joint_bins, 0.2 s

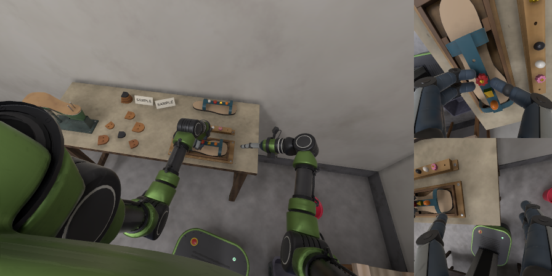R joints -5 11 83 57 -86 79, 572 -45 113, 23 31 -92, 20 -94 -26, 126, tips 0 -75 146, 12 74 147, -12 74 147. L joints 3 2 92 15 -53 157, 549 220 60, 3 -1 -100, 96 -26 4, 22, tips 0 20 129, 12 -19 131, -12 -19 130. Torso joints 712. Camera 97 25 922, 48 18 -86, 36 -93 0

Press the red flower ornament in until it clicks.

128 128 128 128 128 128 255 128 128 128 128 128 128 128 128 128 128 129 132 127 124 129 46 128 128 128 128 128 128 128 128 128 128
